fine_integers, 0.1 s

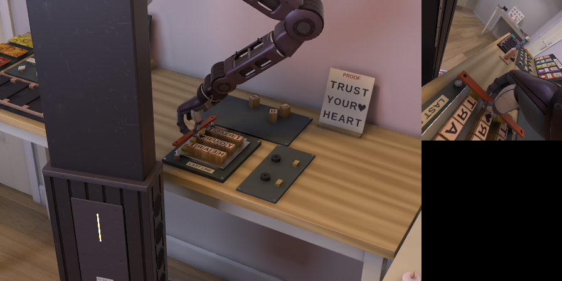R 158 -135 882, -1 -2 -100, 23 97 -3, 10, tips 13 27 105, 20 50 105, 5 49 105, -8 36 47, -18 35 43. Base. Camera -1359 -616 1858, 81 23 -53, 27 -96 -1
15757,-13454,88217,-3580,-31116,403,997,1313,2675,10490,2030,4971,10490,491,4892,10521,-819,3635,4694,-1847,3517,4310,0,0,0

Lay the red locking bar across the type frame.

15673,-13441,87937,-3363,-31444,531,0,1389,4214,9965,1931,4437,10316,452,4147,10177,-826,3654,4684,-1807,3472,4310,-6,2,1
